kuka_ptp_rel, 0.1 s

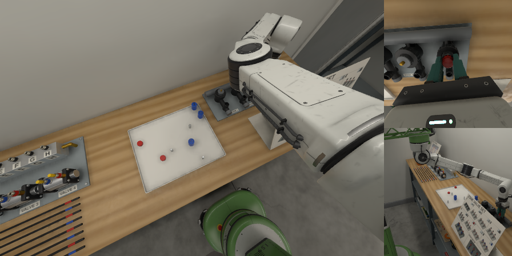R joints 8 65 81 54 -64 -82 115, 784 -386 97, 0 0 -100, 6 -100 0, 27. Torso joints 593. Base. Head -28 68. Camera 493 168 629, 33 -18 -93, -47 -88 0

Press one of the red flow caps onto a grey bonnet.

PTP_REL {A1 0.05, A2 -0.01, A3 -0.02, A4 -0.14, A5 -0.01, A6 0.04, A7 0.08}
GRIP(37.7)
